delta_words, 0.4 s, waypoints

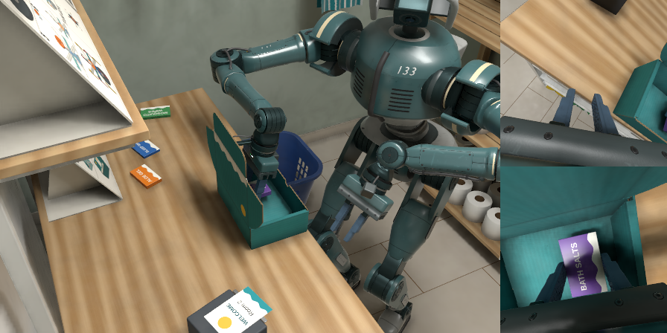R -11 940 1043, -22 97 -9, -41 -1 91, 54. L 194 893 845, -49 82 -30, -70 -17 69, 28. Base. Camera 1840, -1 64 77, 100 2 0

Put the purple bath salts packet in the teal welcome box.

R down 24 tipaway 0 open 12 L right 0 B500500500
